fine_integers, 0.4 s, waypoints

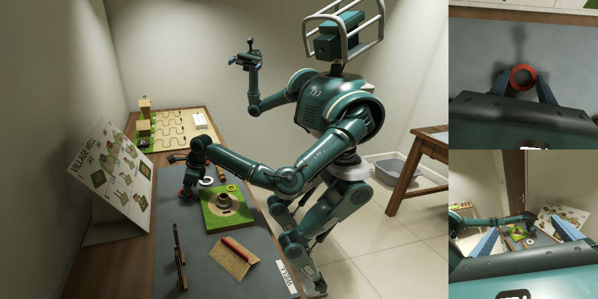R 367 -161 1248, 38 92 -7, 91 -36 20, 110. L 625 211 862, 35 -1 -94, -2 -100 0, 53. Base. Camera 507 906 1409, -4 -88 -48, -100 6 -2
36694,-16088,124840,-14833,-12250,-15863,11000,62468,21067,86181,30876,-304,5580,5263,0,0,0

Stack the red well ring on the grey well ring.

36694,-16087,124841,-14833,-12250,-15863,11000,60712,22216,90465,30843,-221,5572,4990,-19,-4,1
